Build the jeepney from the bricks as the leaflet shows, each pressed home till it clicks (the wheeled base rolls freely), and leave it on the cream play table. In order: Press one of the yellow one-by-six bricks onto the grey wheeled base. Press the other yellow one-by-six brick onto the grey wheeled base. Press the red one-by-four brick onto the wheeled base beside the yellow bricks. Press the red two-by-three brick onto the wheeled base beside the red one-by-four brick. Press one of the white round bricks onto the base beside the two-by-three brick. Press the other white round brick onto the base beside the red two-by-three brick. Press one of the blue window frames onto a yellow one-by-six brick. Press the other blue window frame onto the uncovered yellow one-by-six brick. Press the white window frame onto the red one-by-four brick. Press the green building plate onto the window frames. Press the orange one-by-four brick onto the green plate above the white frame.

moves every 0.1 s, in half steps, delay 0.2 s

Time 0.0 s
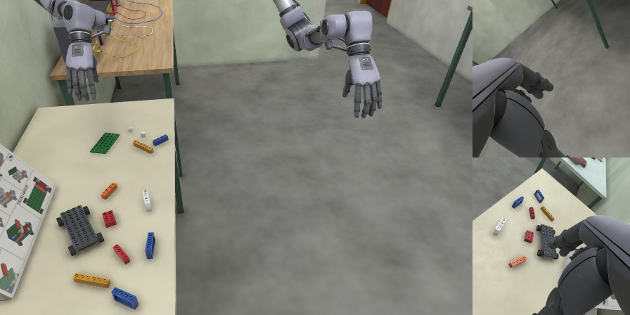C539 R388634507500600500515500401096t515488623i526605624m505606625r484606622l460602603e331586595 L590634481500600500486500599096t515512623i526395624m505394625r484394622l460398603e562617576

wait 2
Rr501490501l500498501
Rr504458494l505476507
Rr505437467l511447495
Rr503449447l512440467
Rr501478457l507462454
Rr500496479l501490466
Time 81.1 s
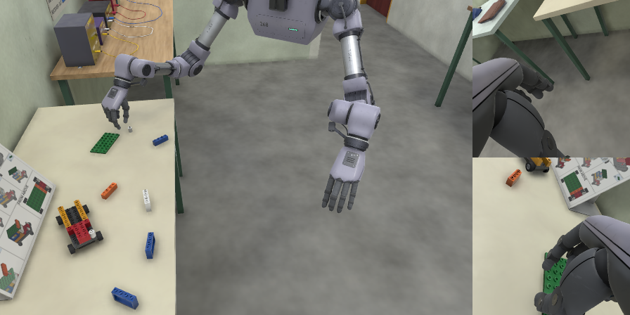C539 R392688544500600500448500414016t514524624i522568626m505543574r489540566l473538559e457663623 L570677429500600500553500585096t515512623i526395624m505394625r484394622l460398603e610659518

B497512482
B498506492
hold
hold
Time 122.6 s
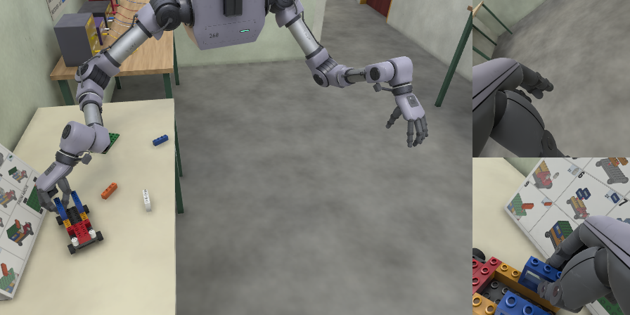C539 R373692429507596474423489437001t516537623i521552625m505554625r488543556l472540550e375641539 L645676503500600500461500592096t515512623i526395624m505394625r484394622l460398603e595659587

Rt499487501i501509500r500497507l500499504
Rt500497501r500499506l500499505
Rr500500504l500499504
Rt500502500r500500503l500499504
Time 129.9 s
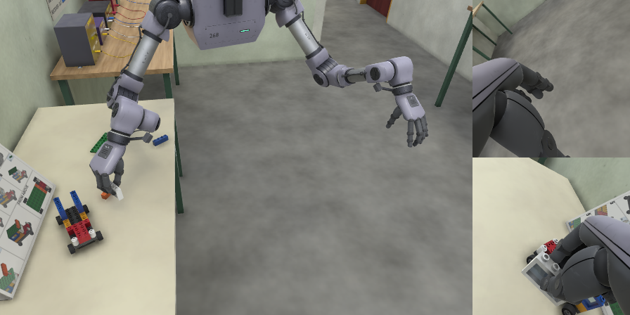C539 R412678436497600493458493409000t515544624i521557624m505553625r488541557l472539552e394657534 L645676503500600500461500592096t515512623i526395624m505394625r484394622l460398603e595659587

R471496479500462500500
R473500478499464498500
R470500478499464498500
R470500478499464498500
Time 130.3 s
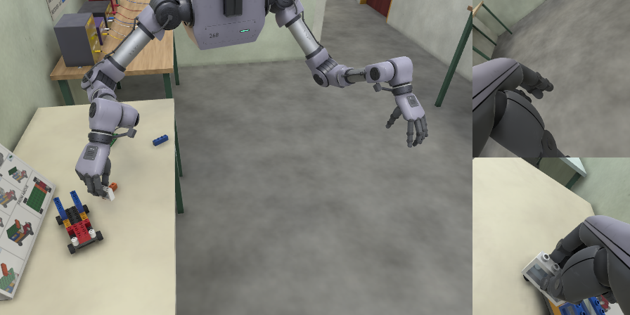C539 R406677431498600493485493401000t515544624i521557624m505553625r488542556l472540552e378641535 L645677503500600500461500592096t515512623i526395624m505394625r484394622l460398603e595659587

R469500476500464500500
R470500478500464500500
R472498476499464498500
R470500478500464500500
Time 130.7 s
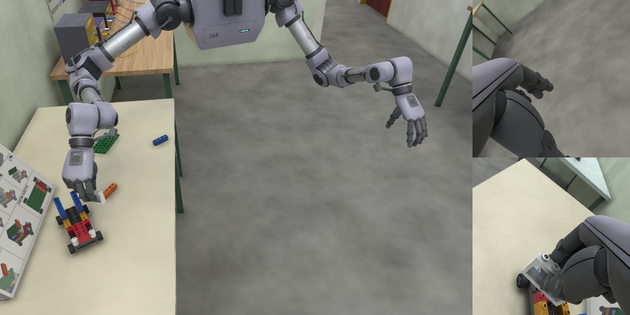C539 R400677427500600493513493401000t515544624i521557624m505553625r488542556l472540552e371629533 L645677503500600500461500592096t515512623i526395624m505394625r484394622l460398603e595659587

R470500478500464500500
R472500476500462500500
R473502478500462500500
R475504481500466500500
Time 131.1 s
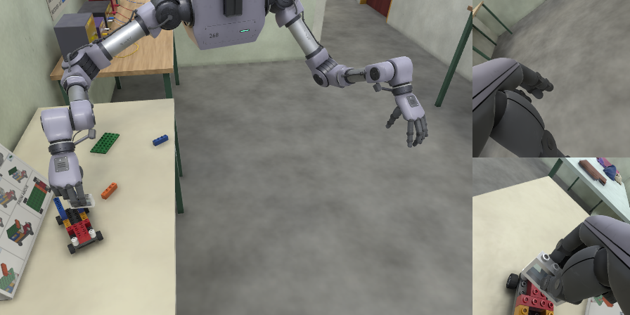C539 R393677422503600493539493408000t515544624i521557624m505553625r488542556l472540552e373628528 L645677503500600500461500592096t515512623i526395624m505394625r484394622l460398603e595659587

R481508485500472500500
R490510490500482500500
R496510495
R497506500
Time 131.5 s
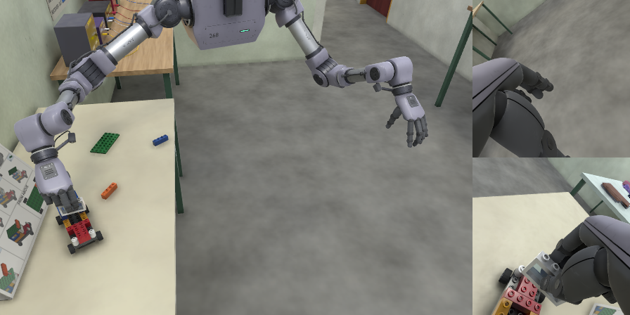C539 R390678418505600494557492418000t515544624i521557624m505553625r488542556l472540552e380631521 L645677503500600500461500592096t515512623i526395624m505394625r484394622l460398603e594659587

hold
hold
hold
R500502500497492500500
R498502501497486500500
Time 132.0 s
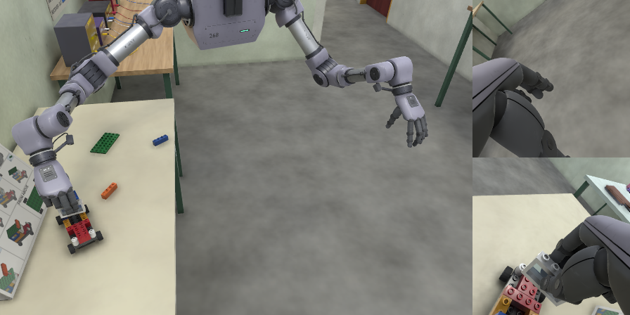C539 R389679418505600494557493418000t515544624i521557624m505553625r488542556l472540552e380631520 L645677503500600500461500592096t515512623i526395624m505394625r484394622l460398603e595659587

R495502504497478500500
R494504505496474498500m500484491r500501500l500501499
R494504502496476498500
R498502501496484498500
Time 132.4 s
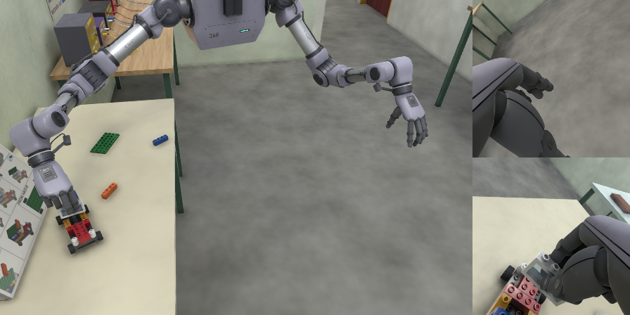C539 R389679419506600492567491426000t515544624i521557624m505553625r488542556l472540551e382631518 L645677503500600500461500592096t515512623i526395624m505394625r484394622l460398603e595659587

R500500500499492498500
hold
R500500500
hold
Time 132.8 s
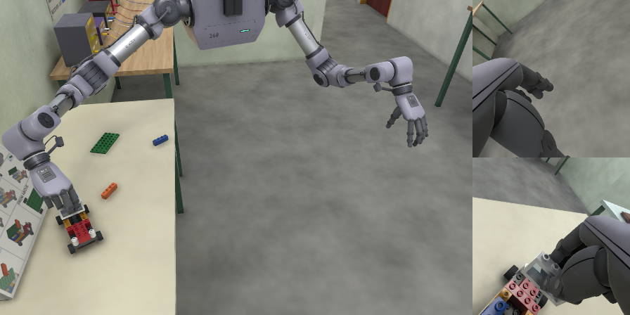C539 R388680419508599491574488434000t515544624i521557624m505553625r488543556l472541551e383630515 L645677503500600500461500592096t515512623i526395624m505394625r484394622l460398603e595659587

R500502500
R500510500
R500522500500498500500
R501532502
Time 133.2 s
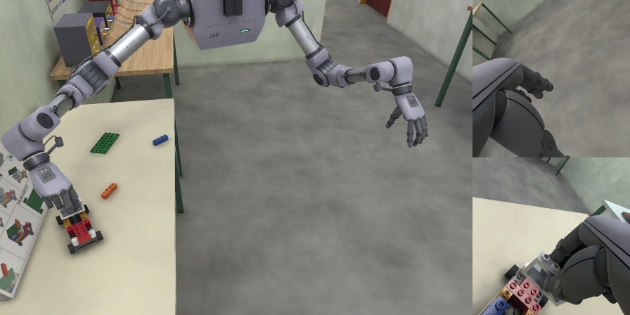C539 R388681419508599491574488434000t515544624i521557624m505553625r488543556l472541551e384631515 L645677503500600500461500592096t515512623i526395624m505394625r484394622l460398603e595659587

R500538500
R500536500
R500526500
R500516500
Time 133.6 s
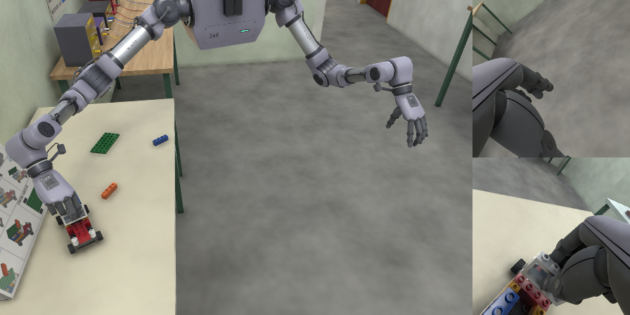C539 R388688419508599492575488434000t515544624i521557624m505553625r488543556l472541551e387633514 L645677503500600500461500592096t515512623i526395624m505394625r484394622l460398603e595659587

R500510500
R500508500
R500506500
R498506501
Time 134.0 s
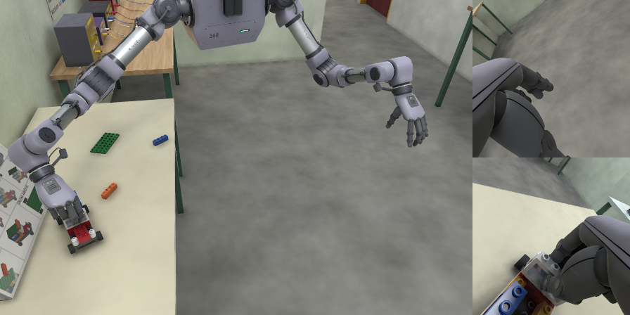C539 R388691419508599492575488434000t515544624i521557624m505553625r488543556l472541551e388634513 L645677503500600500461500592096t515512623i526395624m505394625r484394622l460398603e595659587

hold
R500504500
hold
hold
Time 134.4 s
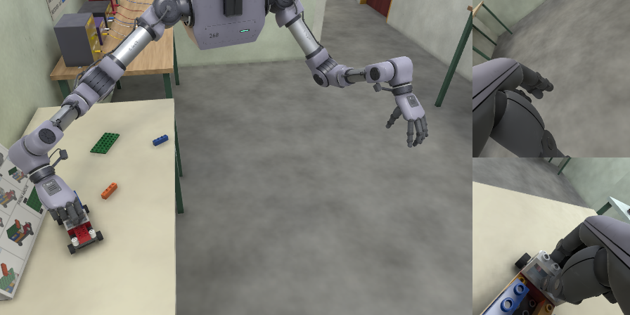C539 R388691419508599491575488434000t515544624i521557624m505553625r488543556l472541551e389634513 L645677503500600500461500592096t515512623i526395624m505394625r484394622l460398603e595659587

R500504503t504526487m500484490
hold
hold
hold
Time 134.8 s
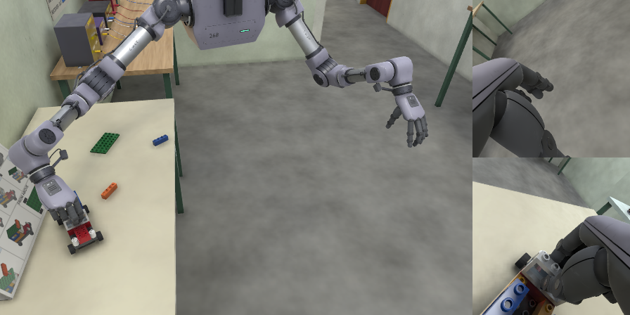C539 R388691419508599491575488434000t516544624i521557624m505553625r488543556l472541551e388635513 L645677503500600500461500592096t515512623i526395624m505394625r484394622l460398603e595659587

R501512502
R502518503
R502522506
R503524508503500500500
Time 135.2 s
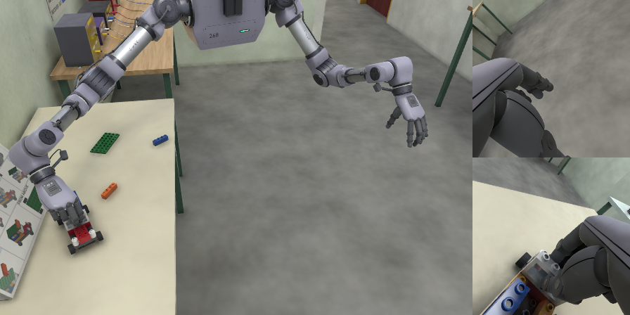C539 R388692419508599491575488434000t516544624i521557624m505553625r488543556l472541551e389635513 L645677502500600500461500592096t515512623i526395624m505394625r484394622l460398603e595659587

R503524510
Rt503527486i499487495m500486493
R500516507
R499506506500500500500t502521490i499490496m500489494
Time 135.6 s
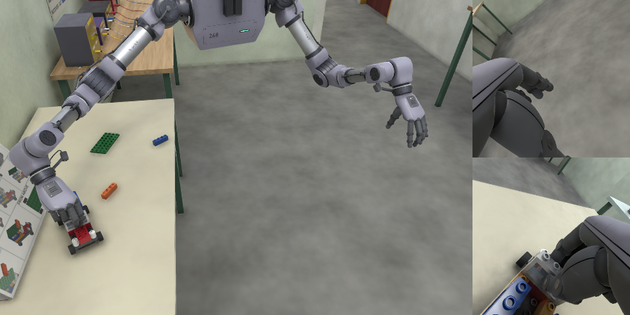C539 R388692419508599491575488435000t516544623i521557624m505553625r488543556l472541551e389635513 L644677502500600500461500592096t515512623i526395624m505394625r484394622l460398603e594659587

Rt501507497i500497499m500496498
R500506503t500499500i500501500m500500499
hold
Rm500501500
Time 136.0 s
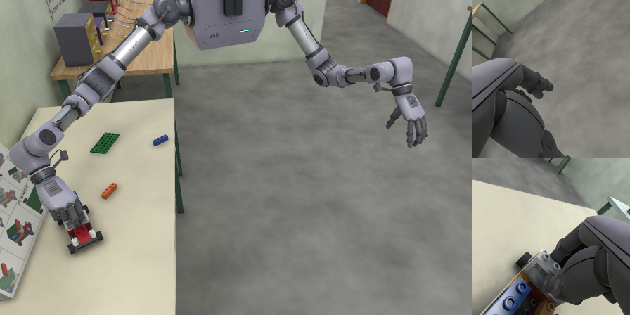C539 R388692419508599491575488435000t516543624i521558625m505554625r488543556l472541551e389635513 L645677503500600500461500592096t515512623i526395624m505394625r484394622l460398603e595659587

Rt500499500i500501500
Rt500497500i500503500m500503500
Rt500489500i501508500m500508500r500499503l500499502
Rt500484500i501510500m500511500r500499505l500499504
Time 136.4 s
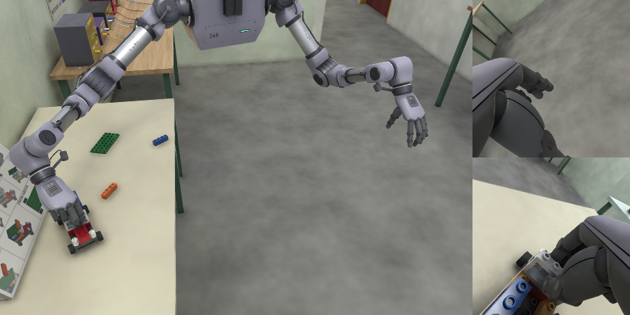C539 R388692419508599491575488435001t516542623i522560625m505556625r488543556l472541551e389635513 L645677503500600500461500592096t515512623i526395624m505394625r484394622l460398603e595659587

Ri501506501r500499505l500499504
Rt499495501m500506501r500499505l500499505
Ri500499501m500500501r500499505l500499504
Ri500498500r500499504l500499503
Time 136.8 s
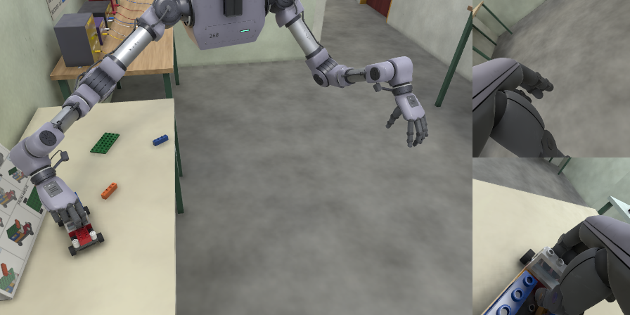C539 R388693419508599491575488435025t515527624i522569625m505567625r488542562l473539555e389635513 L645676503500600500461500592096t515512623i526395624m505394625r484394622l460398603e595659587

Rt500501500i500498500m500498500l500499502
Ri500498500r500499501l500499502
Ri500498500
Ri500498500
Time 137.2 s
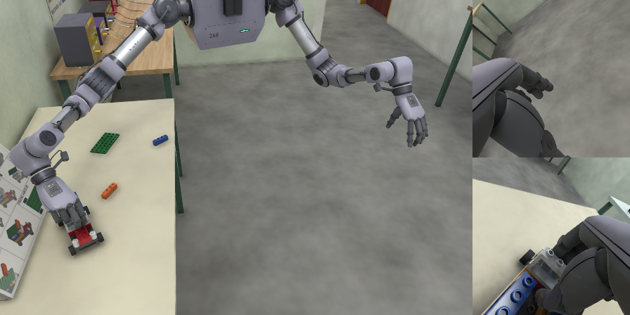C539 R388693419508599491575488435022t515529624i522567626m505565625r489540566l473538559e389635513 L645676503500600500461500592096t515512623i526395624m505394625r484394622l460398603e595659587

R500498500
hold
R497498500
R497498500
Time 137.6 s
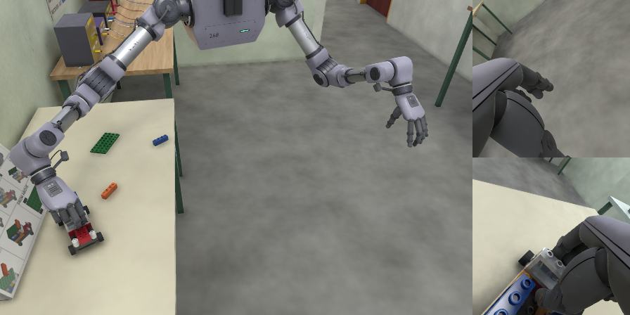C539 R388692419508599491575488435021t515529624i522565626m505565625r489540566l473538560e389635513 L645677503500600500461500592096t515512623i526395624m505394625r484394622l460398603e595659587

R500490500
R502478499
R500462500
R498448501
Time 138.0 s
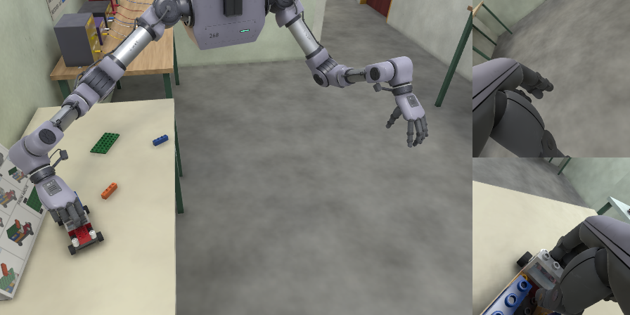C539 R388690419508599491575488435021t515529624i522565626m505565625r489540566l473538560e388634513 L645677503500600500461500592096t515512623i526395624m505394625r484394622l460398603e595659587

R498450501
R500458500
R502476499
hold
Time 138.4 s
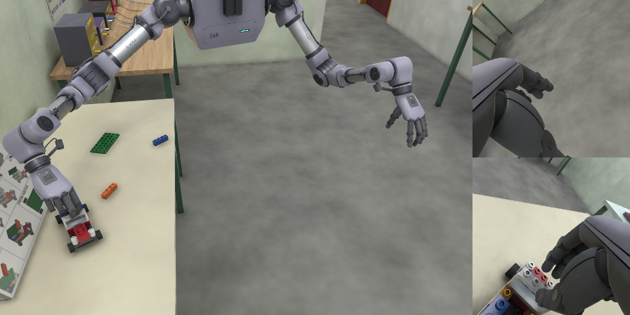C539 R388680419508599491575488435021t515529624i522565626m505565625r489540566l473538560e383631516 L645677503500600500461500592096t515512623i526395624m505394625r484394622l460398603e595659587

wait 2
Rt500499500i500502500m500499499
Rt500490502i501512502m500492494
Rt500476502i503525502m500479476
Rt500466499i503530500m500479459
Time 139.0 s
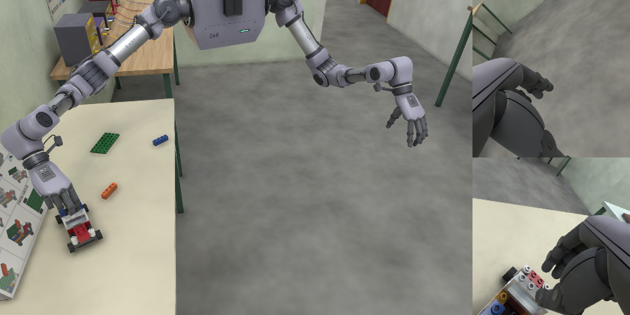C539 R388679419508599491575488435022t515528624i522566626m505564625r489540566l473538560e383630515 L645677503500600500461500592096t515512623i526395624m505394625r484394622l460398603e595659587

Rt501470497i503527497m500488463
Rt500481497m500500476
Rt500491498m500501489
hold
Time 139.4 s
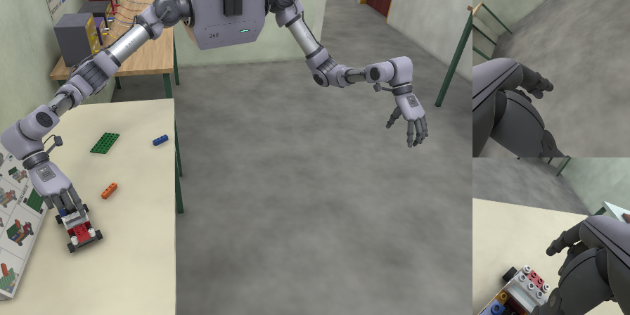C539 R388679419508599491575488435063t515493624i525601626m505542582r489540566l473538560e383630515 L645677503500600500461500592096t515512623i526395624m505394625r484394622l460398603e595659587

hold
R504498502500506500500t500508501i500497501m500500499
R512498503500512500500t500511502i499493501
R523500507501520502500t500511501i499490501
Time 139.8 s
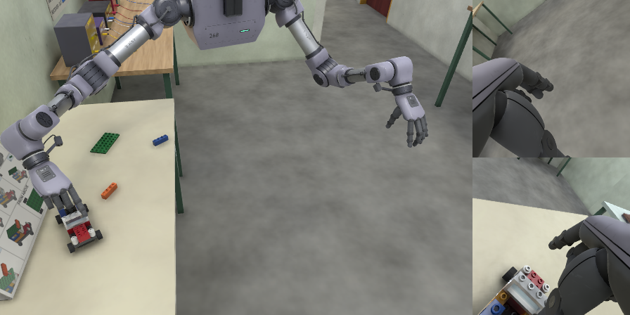C539 R388679419508599491574488434071t515488623i526604625m505543575r489540566l473538560e382630516 L645677503500600500461500592096t515512623i526395624m505394625r484394622l460398603e595659587

R533500510503528500500t500509499i499490500
R540500512502534499500t500510494i499491497
R544500512502536499500t500510489i499490492
R544502512502536499500t500505493i500493492
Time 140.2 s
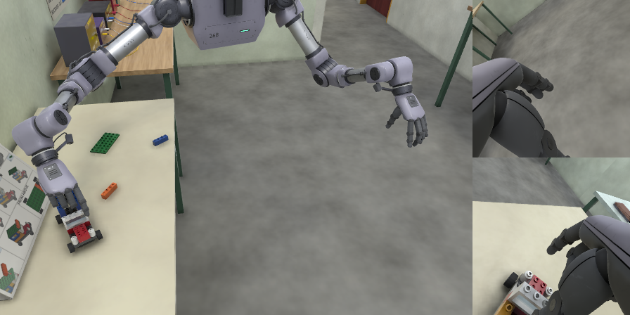C539 R394679421506599491562490422050t515502624i525592626m505543574r489540566l473538560e376630524 L645677503500600500461500592096t515512623i526395624m505394625r484394622l460398603e595659587

R546500510500536497500t500503494i500496493
R547500512500536497500t500503500i500498500
R544502512502536499500t500509498i499492500m500500498r500500498l500500498
R543500510503536500500t500501500i500499500m500501500r500501500l500500499
